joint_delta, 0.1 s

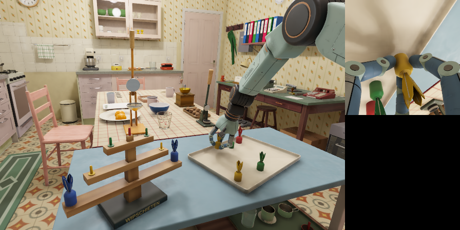R joints 6 51 75 20 26 -38, 672 -45 804, 37 10 -93, 89 24 38, 20, tips 0 -19 146, 17 9 146, -14 8 146. Torso joints 252. Base. Camera -51 395 1177, 92 -28 -29, -29 -96 2

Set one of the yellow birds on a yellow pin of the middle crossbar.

R488444557503487485485t500509496i488494494m512493494 B500500500
